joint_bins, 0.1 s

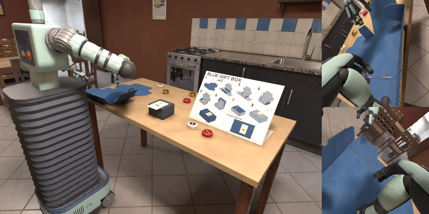R joints 43 51 -54 112 95 -62 -9, 387 -89 130, 0 5 -100, 15 99 5, 65, tips 13 3 105, 17 81 107, 3 80 105. L joints -7 39 -27 142 54 -87 29, 264 153 101, 0 0 -100, -73 69 0, 33, tips 13 -7 96, 13 -68 91, 5 -37 63. Torso joints 328. Base. Camera -391 -1217 545, 68 61 -41, 67 -74 1

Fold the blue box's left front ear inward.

129 115 123 120 114 129 137 220 128 128 128 128 128 128 128 128 128 123 124 128 128 119 129 132 96 128 127 127 128 128 128 128 128 128 128 128 128 128
